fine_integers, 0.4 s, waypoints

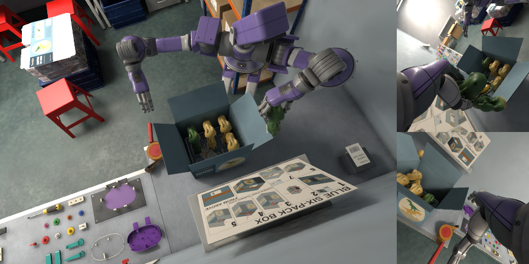R 468 -372 1202, 17 0 -99, 81 57 14, 96, tips 15 -36 106, 21 130 107, 4 130 109, -13 131 104. L 496 168 1378, 23 12 -97, -30 95 5, 48, tips 15 -12 124, 22 -72 126, 4 -77 125, -12 -70 121. Base. Camera 870 57 2097, -31 -16 -94, -27 96 -8
46814,-37221,120185,13829,26520,1164,9600,1473,-3631,10619,2090,12956,10703,359,12997,10861,-1277,13108,10437,49557,16826,137796,-4301,28623,1207,4752,1511,-1185,12422,2199,-7191,12582,408,-7682,12528,-1236,-6950,12102,0,0,0

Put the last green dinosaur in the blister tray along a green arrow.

46857,-37252,120186,13725,26547,1191,9600,1463,-3590,10666,2087,13010,10695,343,12953,10839,-1298,13073,10377,51714,6313,138935,-4175,28609,1203,3336,1638,-3370,12088,2032,-5828,12247,446,-6889,12334,-1221,-6859,12057,0,-14,-1
